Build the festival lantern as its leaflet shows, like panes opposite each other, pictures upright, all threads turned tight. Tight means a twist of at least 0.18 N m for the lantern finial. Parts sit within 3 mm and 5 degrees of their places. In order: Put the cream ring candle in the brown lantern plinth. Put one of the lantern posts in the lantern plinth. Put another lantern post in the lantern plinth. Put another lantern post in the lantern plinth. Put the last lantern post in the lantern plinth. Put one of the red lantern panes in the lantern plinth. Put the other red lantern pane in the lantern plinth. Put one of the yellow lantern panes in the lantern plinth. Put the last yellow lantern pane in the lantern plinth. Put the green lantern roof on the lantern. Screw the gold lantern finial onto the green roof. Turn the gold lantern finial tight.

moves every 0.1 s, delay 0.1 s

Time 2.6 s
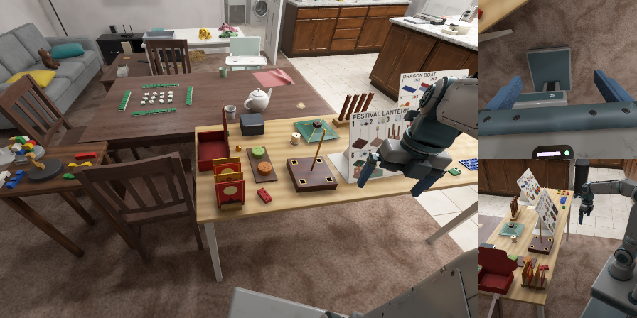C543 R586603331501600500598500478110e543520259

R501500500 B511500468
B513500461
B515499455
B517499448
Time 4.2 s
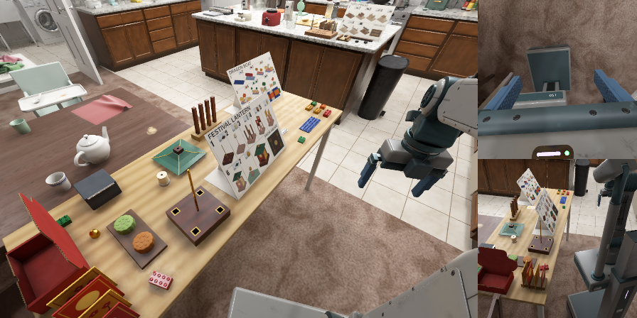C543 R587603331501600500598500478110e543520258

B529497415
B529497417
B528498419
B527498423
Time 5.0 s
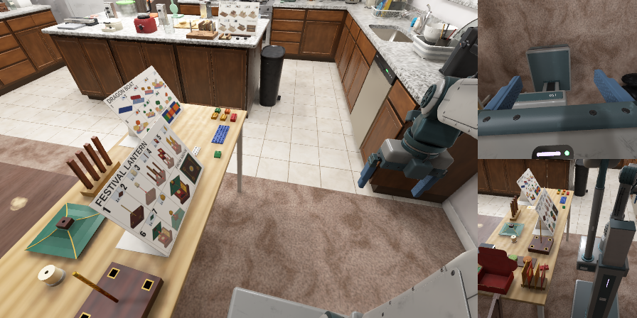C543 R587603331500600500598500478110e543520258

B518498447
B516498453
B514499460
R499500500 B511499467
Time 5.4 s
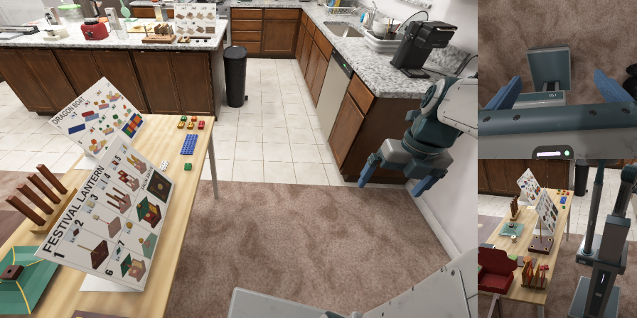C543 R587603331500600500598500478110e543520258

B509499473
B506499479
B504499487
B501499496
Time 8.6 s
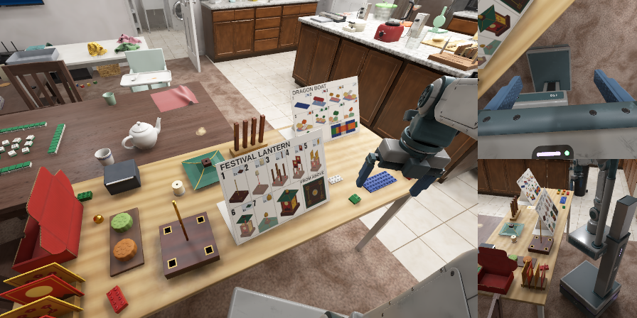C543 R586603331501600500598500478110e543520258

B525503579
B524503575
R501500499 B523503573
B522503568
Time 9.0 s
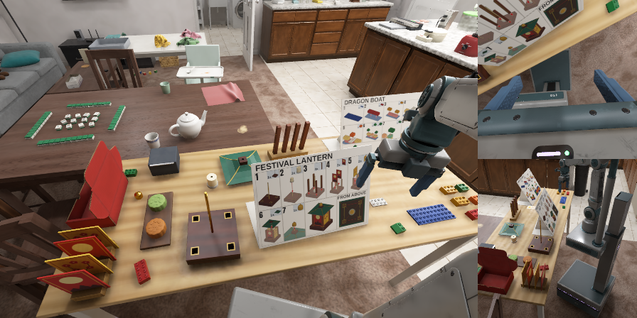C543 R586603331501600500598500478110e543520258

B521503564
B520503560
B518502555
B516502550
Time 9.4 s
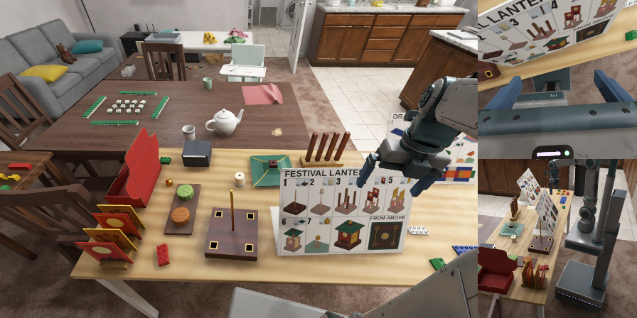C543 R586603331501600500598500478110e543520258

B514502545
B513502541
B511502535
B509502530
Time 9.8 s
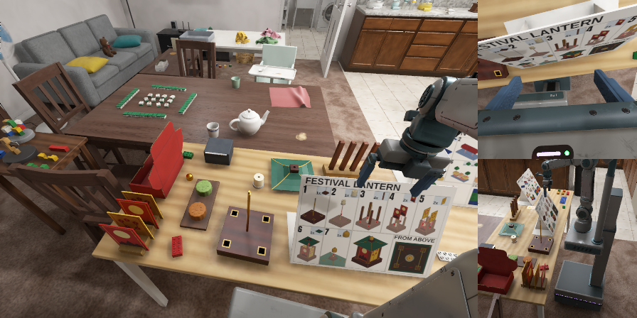C543 R586603331501600500598499478110e543520258

B507502524
B505502518
R501500500 B503502512
hold
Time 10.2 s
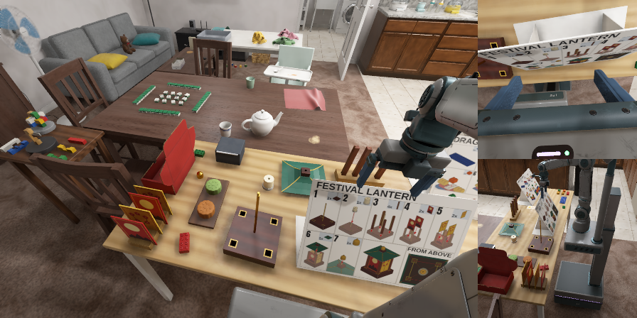C543 R586603331501600500598499478110e543520258

hold
hold
R494498512502503499489 B500500500
R488496526505507499473
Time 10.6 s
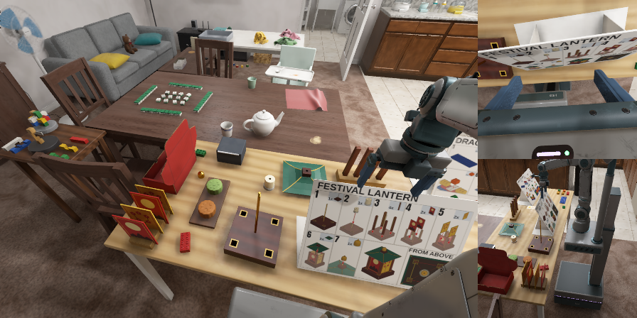C543 R586602333501600501597499476105e543520259

R481496541507512498500
R476498549509515497488
R471502553511518495500
R468507553513520494495
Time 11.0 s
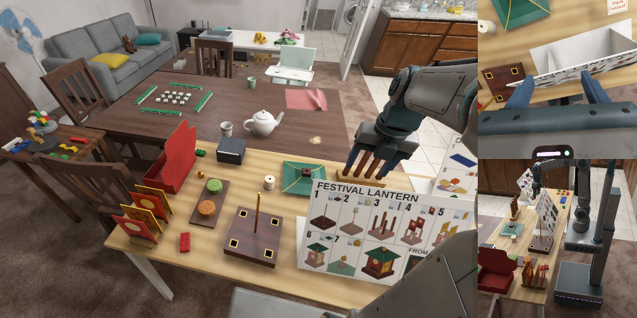C543 R576602352507599512590499457071e544521265

R466514549514521492500
R465521545513522491500
R464527540512522490500
R464532536511521490500
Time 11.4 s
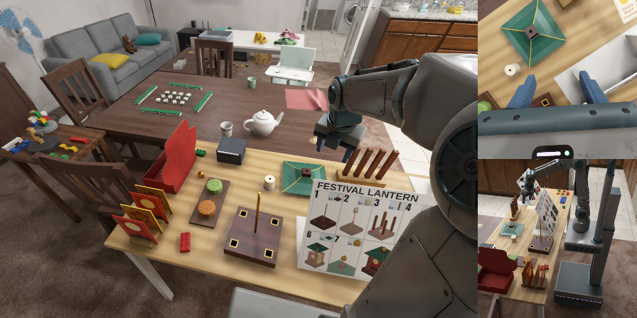C543 R562609371525594525573499431066e543522275

R464536532510518491500
R464539529508516491500
R465542525506513492500
R466544523505511494500
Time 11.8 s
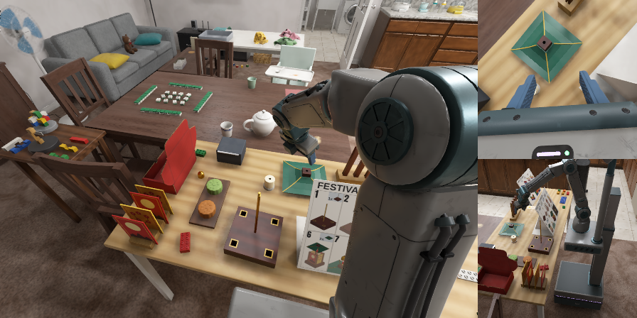C543 R547625383542586527555499416066e536528294

R467546520504508495500
R468547518503507496500
R470545517502506497500
R473541515502505497500
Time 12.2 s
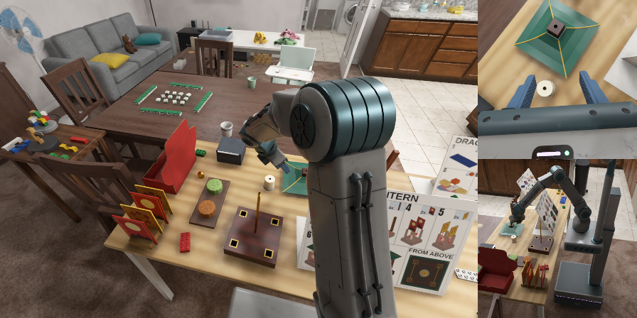C543 R534644391551583525545500411066e524540312

R479532511502503498500
R485522507501502499500
R493511504
hold
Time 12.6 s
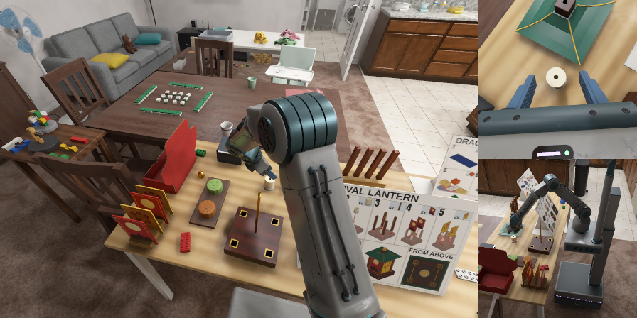C543 R527654395553581524542500409066e518548319

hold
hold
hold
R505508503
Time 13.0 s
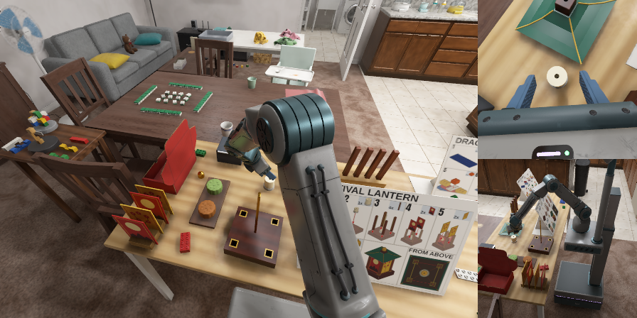C543 R527654395553581525542500409066e518548319

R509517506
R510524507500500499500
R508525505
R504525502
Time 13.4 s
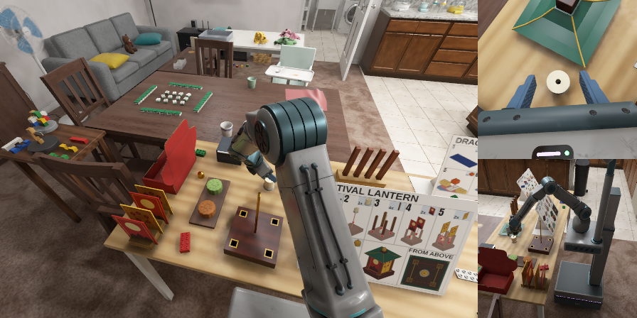C543 R531663397554581524542500409066e517553324

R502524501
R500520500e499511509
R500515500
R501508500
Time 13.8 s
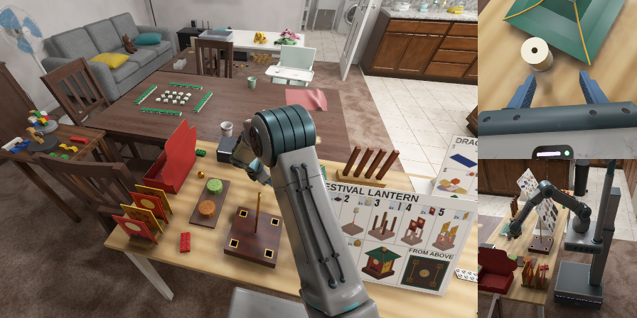C543 R531671398554581525542500409066e516558327

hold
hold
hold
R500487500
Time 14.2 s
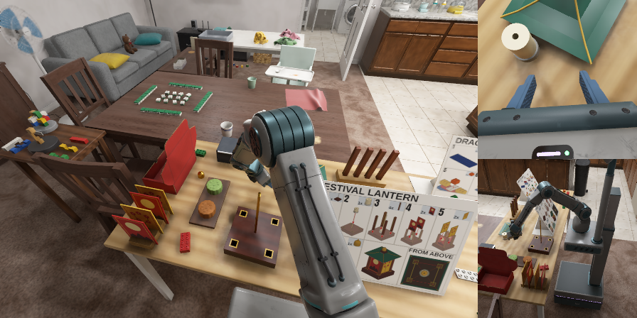C543 R531672398554581525542500409066e515559328

R500474500
R500464500
R502464502500503500500
R506473514500512500500
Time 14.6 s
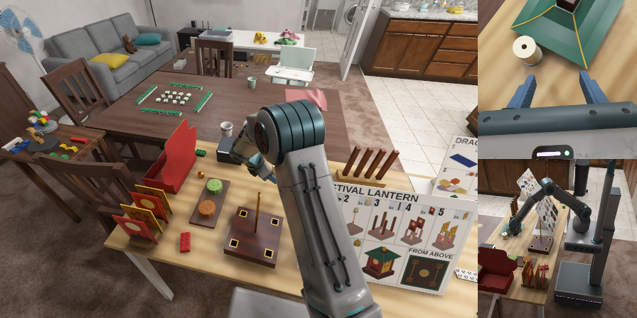C543 R532659398554581524541500409066e518552323

R510484526500523500500
R512495535499529501500
R512498535499531501500
R511498531500528500500
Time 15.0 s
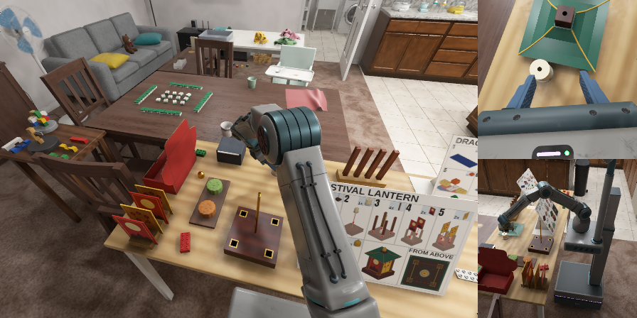C543 R536655410558581502504500400066e520566334

R509499526500523500500
R506499515500513500500
hold
hold
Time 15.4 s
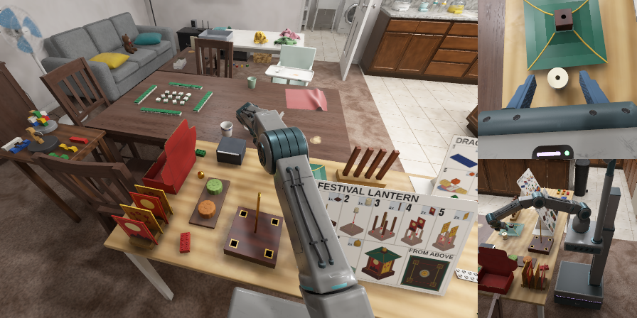C543 R538654417557581489483499402066e521580342

hold
R505509500
R509518500
R509524500
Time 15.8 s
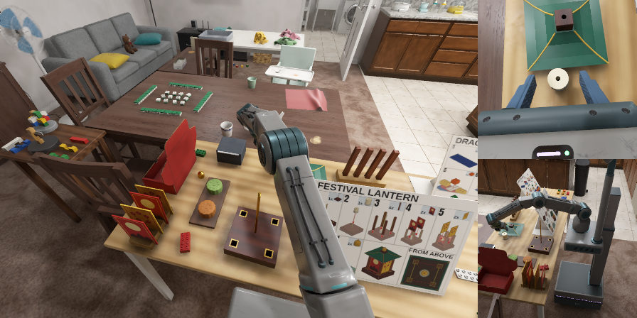C543 R540658417558581490483500401066e522580342

R507525500
R504524499501500500500
R502523499
R500519500
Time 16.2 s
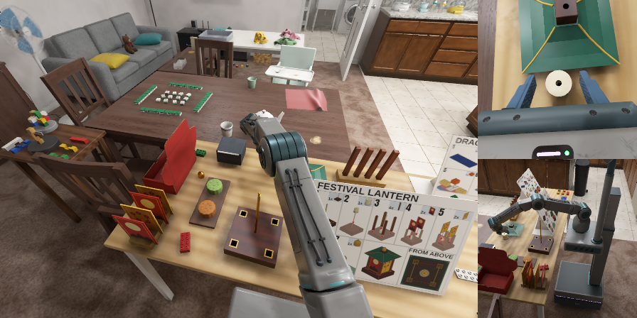C543 R542668417558581490483500401066e522585344

R500515500
R500508500
hold
hold
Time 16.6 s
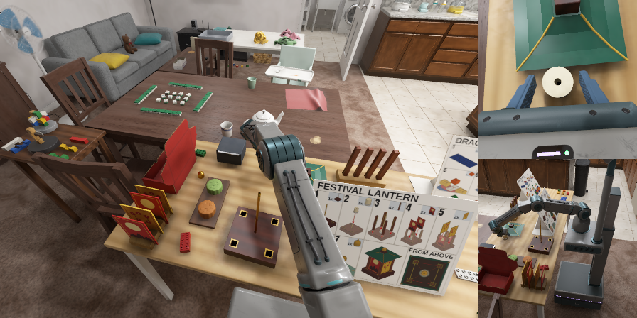C543 R542672417558581491483500401066e521587345

hold
R500500500500500500460
R500500500500500500460
R500500500500500500460
R500500500500500500460
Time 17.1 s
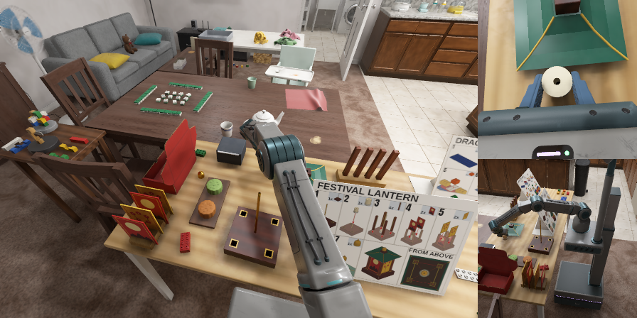C543 R542672417558581491483501401040e521587345

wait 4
R500487500e504493499
R500475499
R498463496500499500500
R494460490500497500500
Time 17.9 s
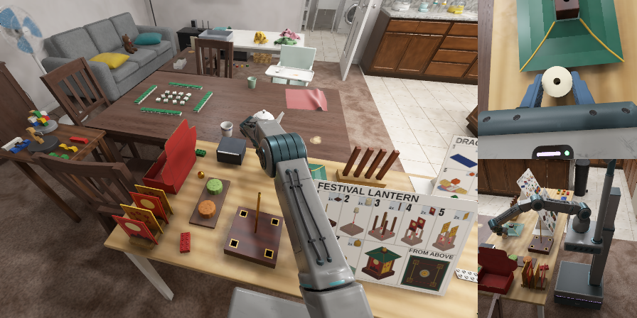C543 R542665417558581491483500401040e522581343

R486458479500495500500
R480458468500493499500
R476458462500491499500
R475459461499490500500
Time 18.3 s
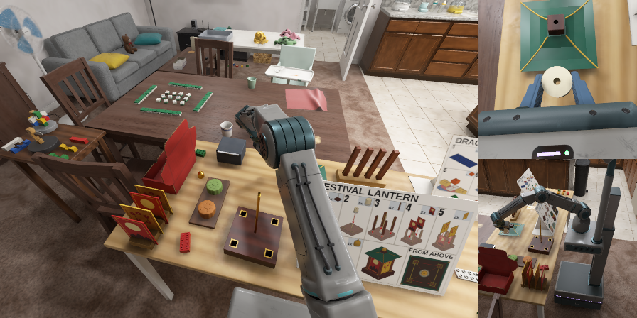C543 R536648407559581496492501400040e519561330

R475459461499490500500
R475460461499489500500e501459459
R474461460500489500500
R474461460500489500500
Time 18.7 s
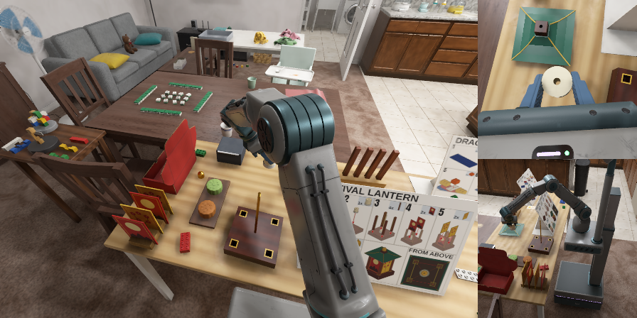C543 R525632391559581505508500400040e519542313

R474461459500488500500
R474462459499487500500
R475462459499486500500
R476462459500485500500
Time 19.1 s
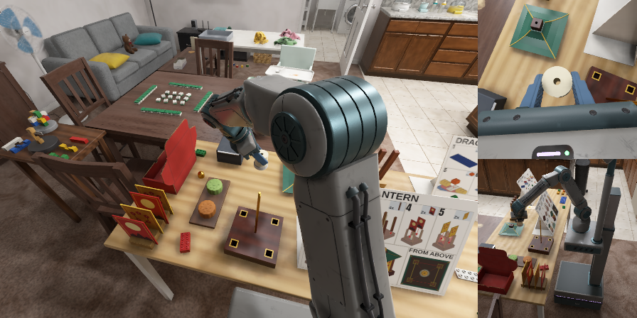C543 R515616374556581515525501403040e521530294

R477464460500485500500
R479467462499486500500
R483474470499488499500
R488481478500491499500
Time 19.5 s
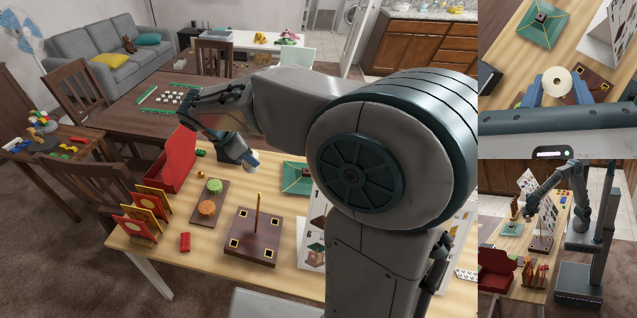C543 R506602358552581527545500411040e527524277

R494489488
hold
R499500500499500500500
hold
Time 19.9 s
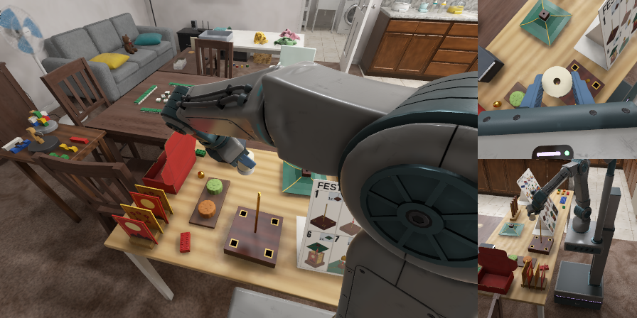C543 R503598354551581530550500413040e528523274

R500500500
R502500499
R506501491
R511501482
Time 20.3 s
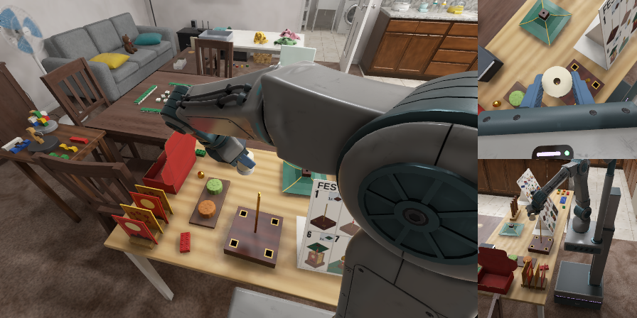C543 R504598353551581529550500414040e529523273

R515501475501500501500
R516502473
R514502476
R511501481
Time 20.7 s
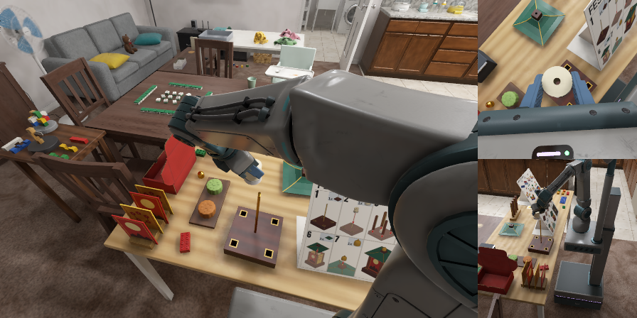C543 R510599343550581530550501414040e534521263

R506501490
hold
R500500500
hold
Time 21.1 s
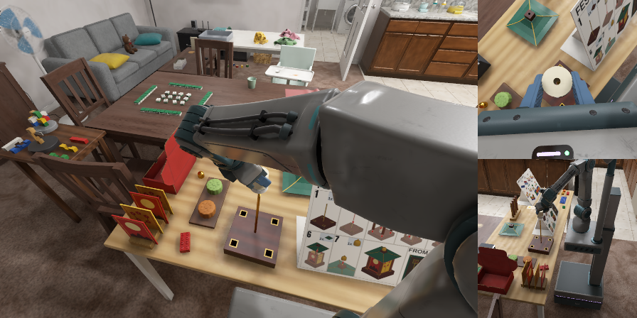C543 R512600339550581530550501414040e536520260

R501500500
R503507502
R506514504499499501500
R505517504
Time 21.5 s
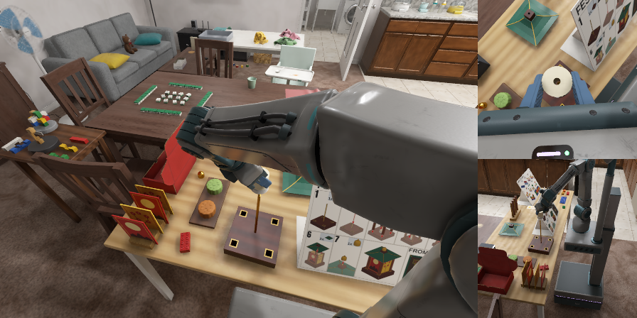C543 R513602340550582530551500414040e536520261

R503515502
R501512500
R500510500
R500509500
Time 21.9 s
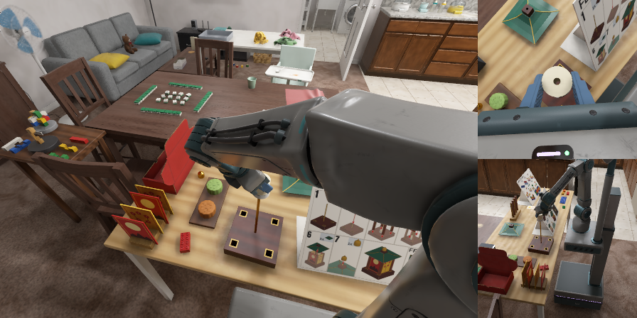C543 R514608341549582530551500414040e535521263

R500510500
R500513500
R500516500
R499516500
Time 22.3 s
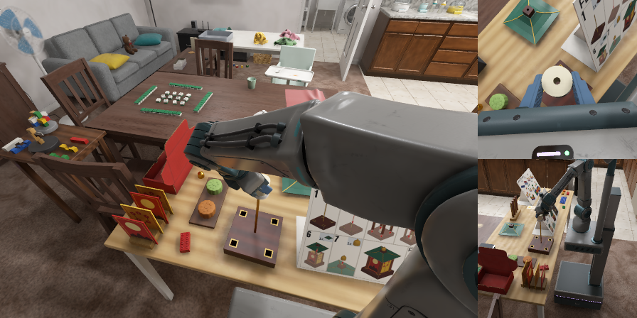C543 R513609341550581531551501414040e534521264

hold
hold
R500506501
R500498501
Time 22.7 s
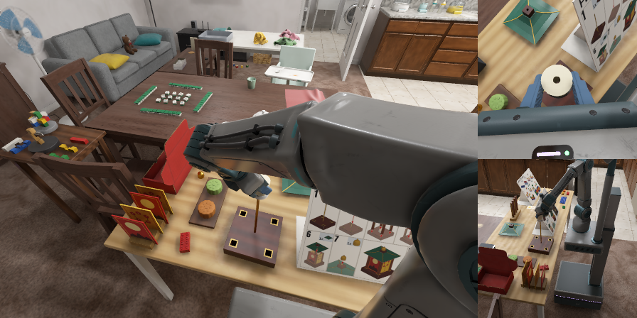C543 R513609341550581530551501414040e534521264

R499489500499501500500
R499481499501501498500
R499480499502500496500
R499484499502500496500
